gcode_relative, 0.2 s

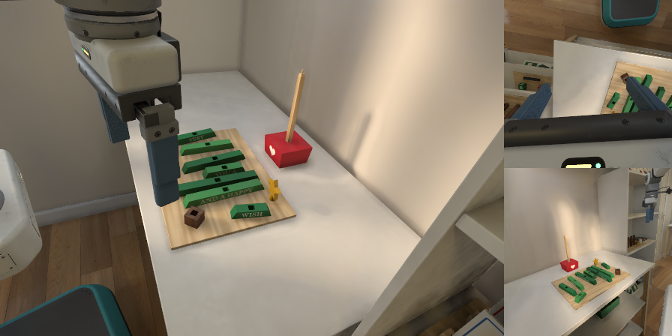R 307 -363 349, 0 0 -100, 0 100 0, 110. Base. Camera 235 -608 529, 54 58 -61, 77 -63 9

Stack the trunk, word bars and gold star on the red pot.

G91 G1 X0.0 Y0.0 Z0.0 A0.0 B0.0 C0.0 S70.0
